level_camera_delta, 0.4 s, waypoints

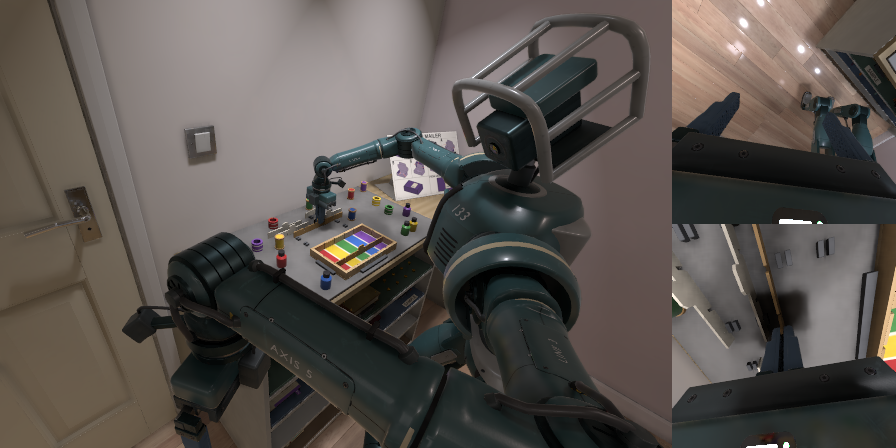R -14 606 1047, 0 100 0, 71 0 -70, 3. L -95 404 228, 0 100 0, 28 0 96, 110. Base. Camera 650, 4 51 86, 100 -8 0

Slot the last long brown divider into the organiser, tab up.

R500489500500500500497 B500500500
